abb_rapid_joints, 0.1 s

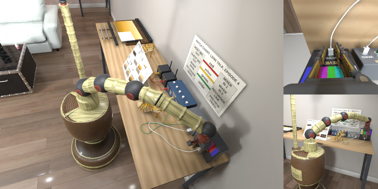R joints 34 52 10 39 9 71 -49, 764 -438 914, 20 5 -98, -23 97 0, 32. Torso joints 94. Base. Camera 300 -793 1854, 12 65 -75, 99 -9 8
MoveAbsJ [33.7,51.9,10.5,38.7,9.1,70.6,-49.4], vmax, fine, tool0;
g_MoveTo 31.7;
Set_torso [93.7];
Set_base [0.0,0.0,0.0];

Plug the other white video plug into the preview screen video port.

MoveAbsJ [33.7,51.9,10.4,38.6,9.1,70.7,-49.3], vmax, fine, tool0;
Set_base [0.2,0.0,0.0];
